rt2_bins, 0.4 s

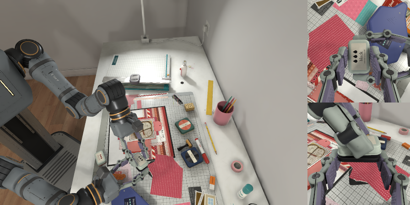R 689 105 132, 29 93 -25, 95 -30 0, 57. L 689 118 172, 53 -28 -80, -29 -95 14, 36. Camera 890 -70 743, -37 54 -75, 85 53 -4

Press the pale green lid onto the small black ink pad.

0 128 128 128 128 128 128 142 128 128 124 116 143 125 254
